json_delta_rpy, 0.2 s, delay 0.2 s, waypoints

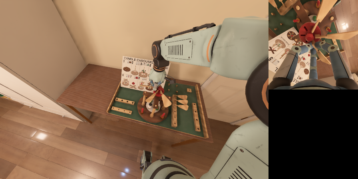R 419 186 294, 2 -6 -100, -49 87 -6, 1, tips 0 -6 147, 11 7 146, -6 4 146. Base. Camera 43 228 743, 57 15 -81, 25 -97 0

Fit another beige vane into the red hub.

{"arm": {"position": {"x": 1.0, "y": -3.9, "z": -8.0}, "rotation": {"roll": 4.0, "pitch": -2.3, "yaw": -3.3}, "grip": 0.00, "thumb": {"thumb_x": 0.0, "thumb_y": 5.0, "thumb_z": -3.0}, "index": {"index_x": -6.0, "index_y": -4.0, "index_z": -4.0}, "middle": {"middle_x": 6.0, "middle_y": -4.0, "middle_z": -4.0}}, "base": {"forward": 0.1, "left": 0.0, "turn_left": 0.0}}
